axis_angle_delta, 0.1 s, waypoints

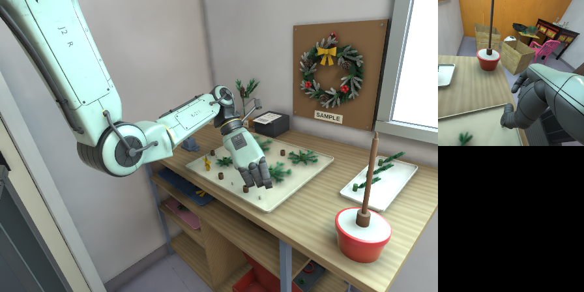R 469 -8 92, 29 -15 -94, -45 -89 0, 19, tips 22 28 128, 23 80 129, 8 53 89, -13 48 79. Camera 73 -480 521, 44 78 -44, 84 -54 -12

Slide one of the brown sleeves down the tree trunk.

position: -1.0 4.1 -0.8; rotation: 0.17 0.08 0.98 2.6; gripper: 1.5; thumb: 0.0 0.5 0.0; index: 0.0 0.0 0.1; middle: 0.1 0.0 0.1; ring: 0.0 0.0 0.1
